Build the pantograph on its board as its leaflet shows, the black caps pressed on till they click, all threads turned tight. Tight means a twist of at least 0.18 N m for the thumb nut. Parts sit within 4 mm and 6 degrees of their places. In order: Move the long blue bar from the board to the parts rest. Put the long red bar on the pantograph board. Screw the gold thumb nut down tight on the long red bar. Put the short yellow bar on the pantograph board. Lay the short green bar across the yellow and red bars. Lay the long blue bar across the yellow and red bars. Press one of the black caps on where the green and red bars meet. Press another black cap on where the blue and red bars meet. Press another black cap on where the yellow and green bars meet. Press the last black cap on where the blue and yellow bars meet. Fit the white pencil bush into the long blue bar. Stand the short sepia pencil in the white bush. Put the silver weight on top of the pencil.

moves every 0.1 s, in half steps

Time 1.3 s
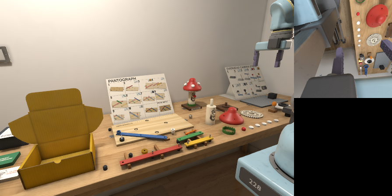C517 R625518393500600499466501594072e627434319

hold
B504500500
B515500500
B530500500
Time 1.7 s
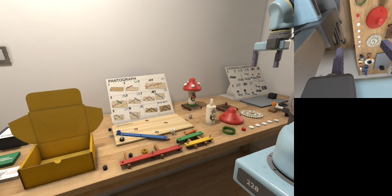C517 R621518392500600499466501594072e625434318

B543500500
B552501500
B555501500
B553500500
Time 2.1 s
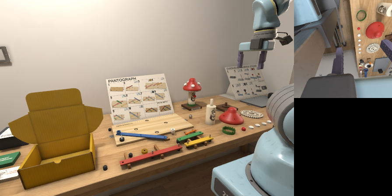C517 R600518384500600499466501594072e605434311

B547500500
B536500499
B523500499
hold
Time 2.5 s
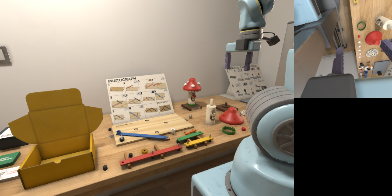C517 R586518379500600499467501594072e589434305

hold
hold
hold
hold
